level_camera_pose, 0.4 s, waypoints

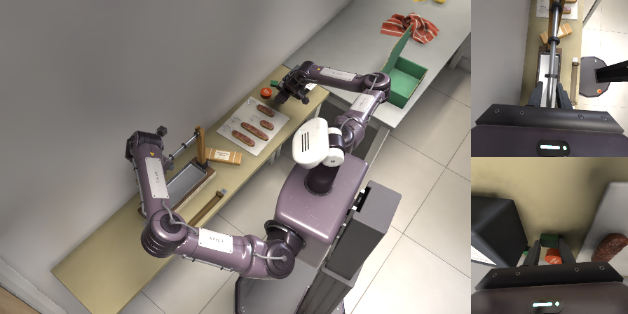R 229 1406 1292, -22 88 42, -56 24 -79, 36. L -209 1195 779, 29 90 34, 77 -1 -64, 26. Base. Camera 2230, 2 83 56, 100 -2 0
R557852573478588542444524421036 L448799445529590534577499436026 B500500500

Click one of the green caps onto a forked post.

R550841562474588539452523416000 L449786444530588536570506429026
